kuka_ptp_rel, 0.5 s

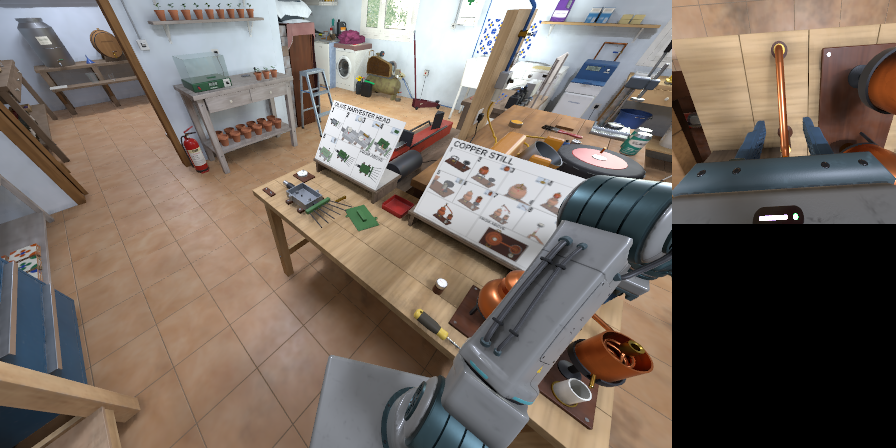R joints 29 41 -33 83 23 63 56, 431 -445 137, -1 0 -100, -85 53 1, 50. Torso joints 455. Base. Camera 4 166 690, 70 15 -70, 21 -98 0

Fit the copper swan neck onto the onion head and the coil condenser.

PTP_REL {A1 0.66, A2 1.05, A3 0.11, A4 -0.42, A5 0.66, A6 -0.47, A7 0.39}
